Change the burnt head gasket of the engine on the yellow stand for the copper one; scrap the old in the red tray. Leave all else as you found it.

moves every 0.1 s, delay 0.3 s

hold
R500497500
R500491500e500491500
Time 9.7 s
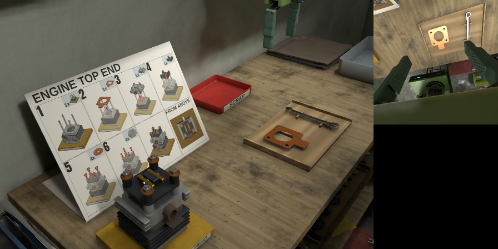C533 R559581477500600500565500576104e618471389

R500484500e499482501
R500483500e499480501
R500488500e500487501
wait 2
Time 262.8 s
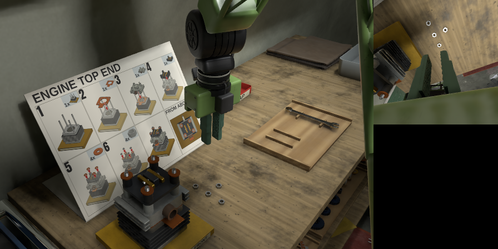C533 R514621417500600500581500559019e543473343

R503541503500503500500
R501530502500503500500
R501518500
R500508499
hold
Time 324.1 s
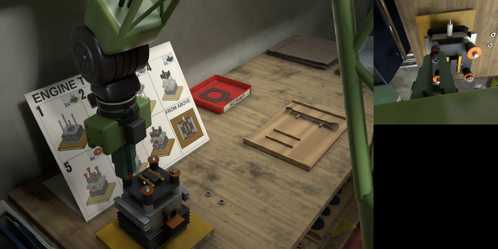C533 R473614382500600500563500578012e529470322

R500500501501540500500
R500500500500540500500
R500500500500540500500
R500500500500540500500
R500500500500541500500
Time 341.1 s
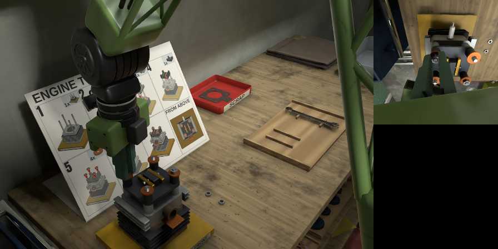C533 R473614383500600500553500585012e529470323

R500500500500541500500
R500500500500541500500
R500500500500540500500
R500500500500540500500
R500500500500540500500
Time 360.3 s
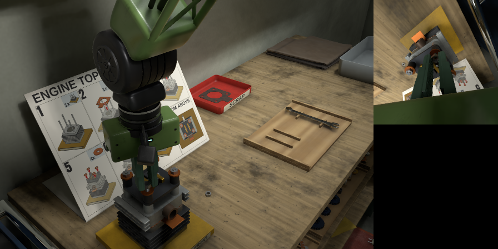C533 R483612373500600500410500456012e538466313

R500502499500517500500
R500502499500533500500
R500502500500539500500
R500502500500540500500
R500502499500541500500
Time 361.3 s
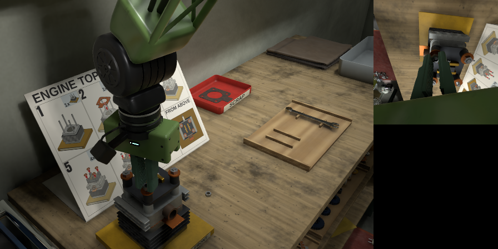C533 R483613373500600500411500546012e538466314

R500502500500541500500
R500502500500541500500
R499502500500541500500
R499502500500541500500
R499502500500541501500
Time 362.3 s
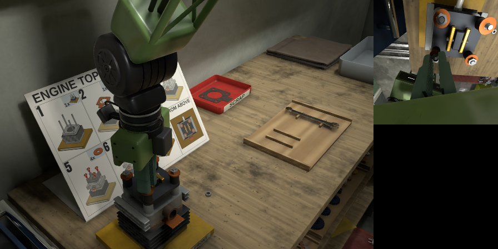C533 R483613373500600500536500593012e538466314

R500501500500540500500
R500501500500540500500
R500501500500541500500
R500501500500541500500
R500501500500540500500
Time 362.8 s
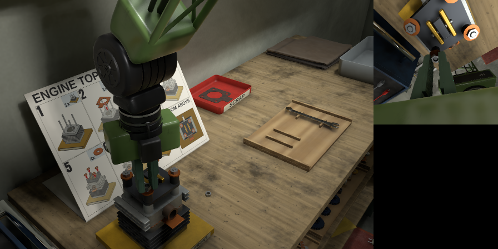C533 R483613372500600500594500535012e538466314

R500501500500540500500
R500501500500540500500
R500501500500540500500
R500501500500541500500
R500501500500541500500
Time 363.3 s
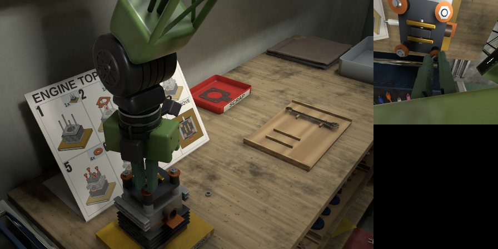C533 R483613372500600500591500460012e538466314

R500501500500540500500
R500501500500540500500
R501501500500540500500
R501501500500540500500
R501501500500541500500
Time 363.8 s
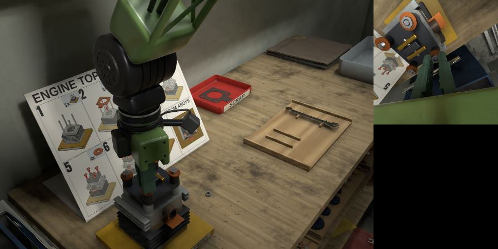C533 R483613373500600500538500407012e538466314

R500501500500541500500
R500501500500538500500
R501501500500524500500
R501501500500509500500
hold
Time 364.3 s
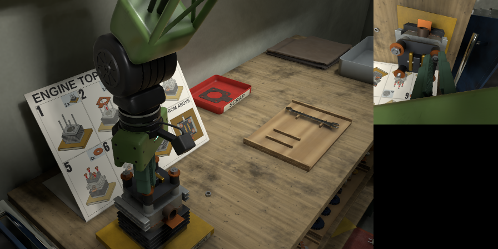C533 R483613373500600500463500407012e538466314

hold
R500500500500500500500
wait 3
R500500500500500500510
R500500500500500500507
hold
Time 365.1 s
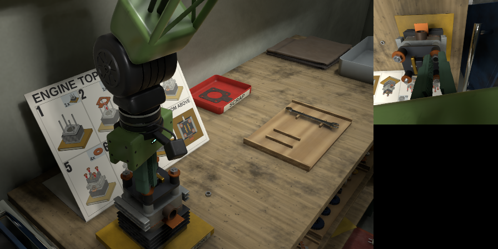C533 R483613373500600500449500414012e538466314

hold
R500500500500494500500
R501500500500479500500
R501501500500466500500
R500501500500460500500
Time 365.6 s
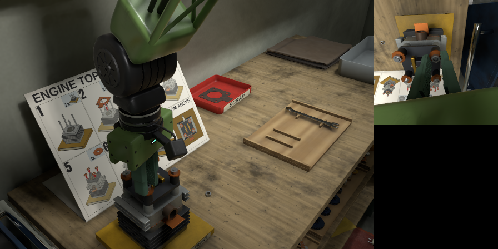C533 R483613373500600500450500413019e538466314

R500501500500459500500
R500500500500460500500
R500500500500460500500
R500500500500460500500
R500500500500460500500
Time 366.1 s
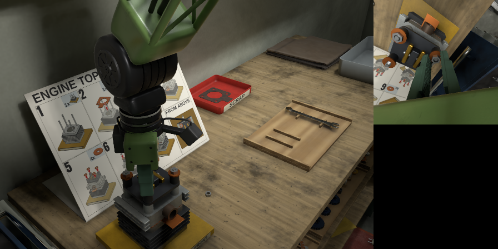C533 R483614373500600500514500401019e538466314

R500500500500460500500
R500500500500460500500
R500500500500460500500
R500500500500459500500
R500500500500459500500
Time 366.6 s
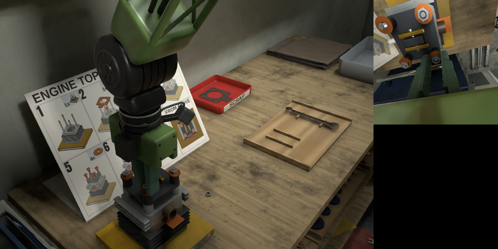C533 R483614373500600500579500438019e538466314

R500500500500460500500
R500500500500460500500
R500500500500460500500
R500500500500460500500
R500500500500460500500
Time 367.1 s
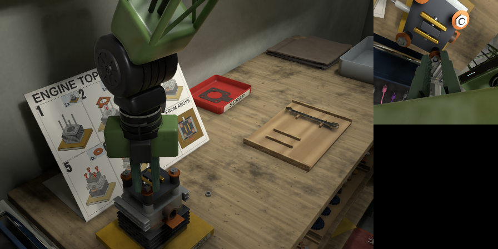C533 R483614373500600500599500511019e538466314

R500500500500460500500
R500500500500460500500
R500500500500459500500
R500500500500459500500
R500500500500460500500
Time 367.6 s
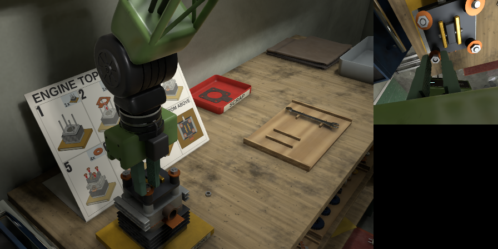C533 R483614373500600500564500577019e538466314

R500500500500460500500
R500500500500460500500
R500500500500460500500
R500500500500460500500
R500500500500460500500
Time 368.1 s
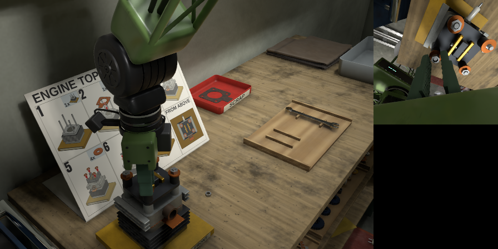C533 R483614373500600500493500600019e538467314

R500500500500460500500
R500500500500460500500
R500500500500459500500
R500500500500460500500
R500500500500462500500
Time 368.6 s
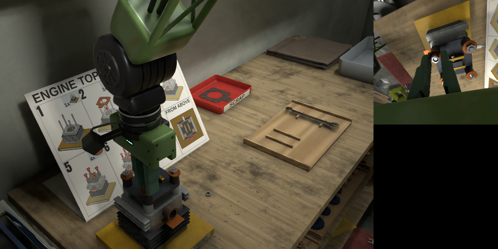C533 R483614373500600500426500567019e537467315

R500500500500466501500
R500500500500478501500
R500500500500491500500
hold
R500500500500500500481
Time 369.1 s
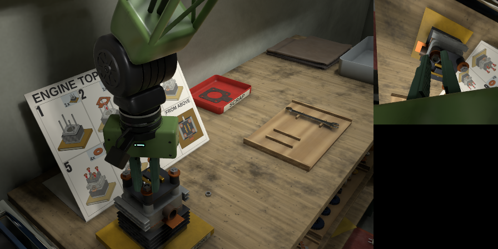C533 R483614373500600500400500504019e537467314

hold
hold
hold
R500500500500502500500
R500500500500514500500
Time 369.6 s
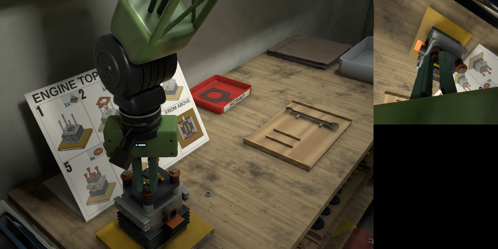C533 R483614373500600500400500500013e538466314

R500500500500530500500
R500500500500538500500
R500500500500540500500
R500500500500540500500
R500500500500540500500
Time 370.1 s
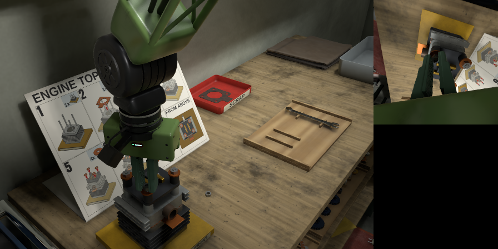C533 R483614373500600500405500530012e537466314

R500500500500541500500
R500500500500541500500
R500500500500540500500
R500500500500540500500
R500500500500540500500
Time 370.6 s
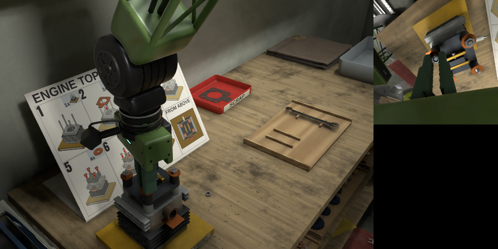C533 R483614373500600500453500588012e538466314

R500500500500540500500
R500500500500540500500
R500500500500540500500
R500500500500541500500
R500500500500541500500
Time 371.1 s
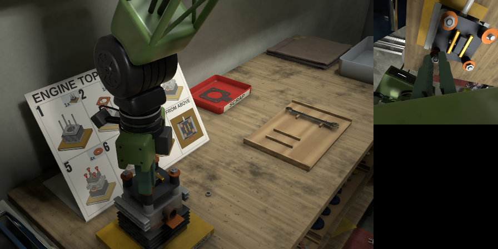C533 R483614373500600500527500596012e538466314

R500500500500540500500
R500500500500540500500
R500500500500540500500
R500500500500540500500
R500500501500540500500
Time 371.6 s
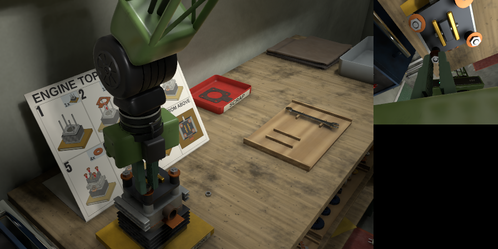C533 R483614372500600500586500551012e538466314

R500500501500540500500
R500500501500541500500
R500500500500541500500
R500500500500540500500
R501500500500540500500
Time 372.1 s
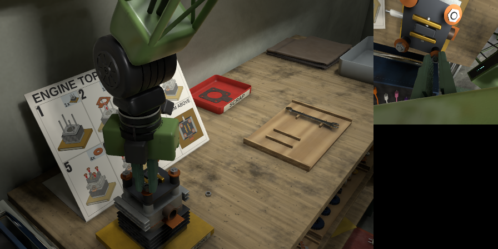C533 R483614372500600500597500477012e537467314

R501500501500540500500
R501500500500540500500
R501500500500540500500
R501500500500540500500
R501500500500541499500
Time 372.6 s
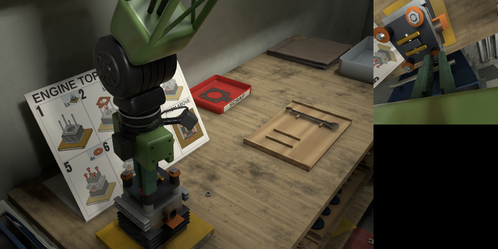C533 R483614373500600500554500416012e537467314

R501500500500541499500
R501500500500540500500
R501500500500540500500
R501500500500532500500
R501500500500516500500
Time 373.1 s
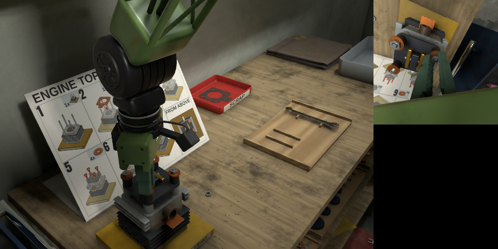C533 R483614373500600500480500402012e537467314

hold
hold
R501500500500500499510
R501500500500500499507
hold
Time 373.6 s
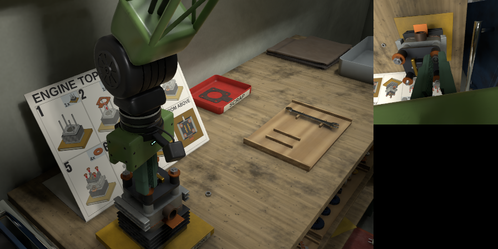C533 R483614373500600500445500416012e537467314

hold
R500500500500498500500
R500500500500484500500
R500500500500468500500
R500500500500461500500
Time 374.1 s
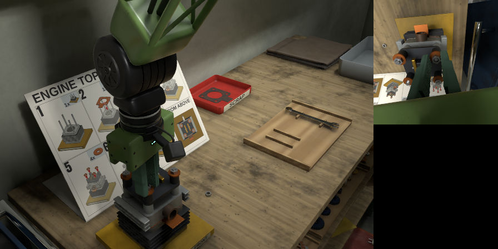C533 R483614373500600500445500416019e537467315

R500500500500460500500
R500500500500460500500
R500500500500460500500
R500500500500460500500
R500500500500459500500
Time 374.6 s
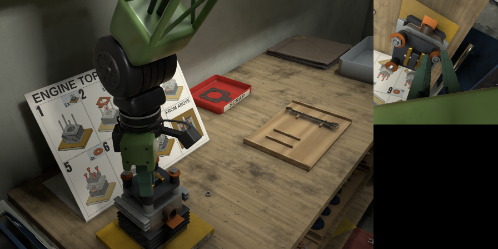C533 R483614373500600500504500400019e537467314

R500500500499459500500
R500500500499460500500
R500500500500460500500
R500500500500460500500
R500500500500460500500
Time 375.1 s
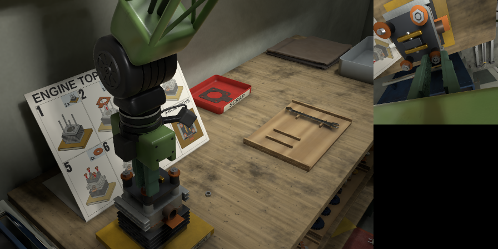C533 R483614373500600500573500431019e537467315

R500500500500460500500
R500500499500460500500
R500500500500460500500
R500500500500460500500
R500500500500459500500
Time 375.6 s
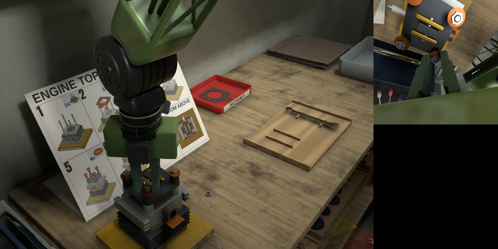C533 R483614373500600500600500501019e537467314

R500500500500459500500
R500500500500460500500
R500500500500460500500
R499500500500460500500
R500500500500460500500
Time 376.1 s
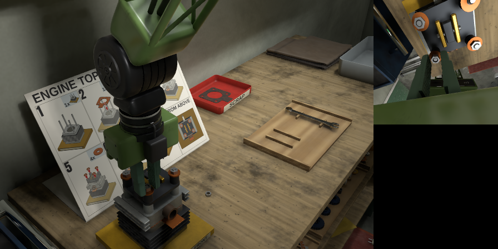C533 R483614373500600500571500570019e537467314

R500500500500460500500
R500500500500460500500
R500500500500460500500
R500500500500460500500
R500500500500459500500
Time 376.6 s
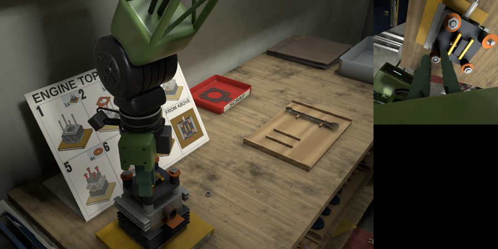C533 R483614373500600500503500600019e537467314

R500500500500459500500
R500500500500460500500
R500500500500460500500
R500500500500460500500
R500500500500461500500
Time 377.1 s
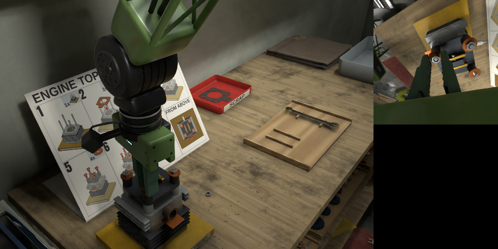C533 R483614373500600500432500573019e537467314

R500500500500464500500
R500500500500474500500
R500500500500488500500
hold
hold
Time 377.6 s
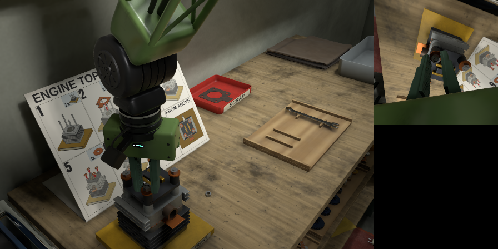C533 R483614373500600500401500511019e537467315

R500500500500500500481
hold
hold
hold
hold
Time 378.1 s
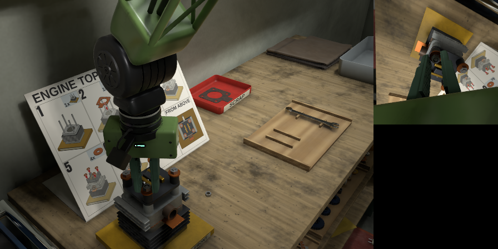C533 R483614373500600500400500505016e537467315

hold
R500500500500509500500
R500500500500526500500
R500500500500537500500
R500500500500540500500
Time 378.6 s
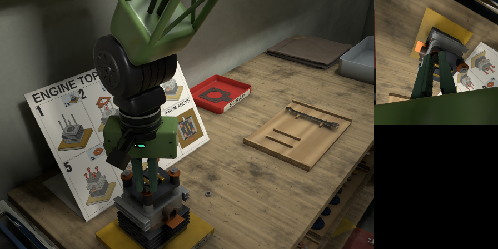C533 R483614373500600500400500507012e537467315

R500500500500540500500
R500500500500540500500
R500500500500540500500
R500500500500540500500
R500500500500540500500
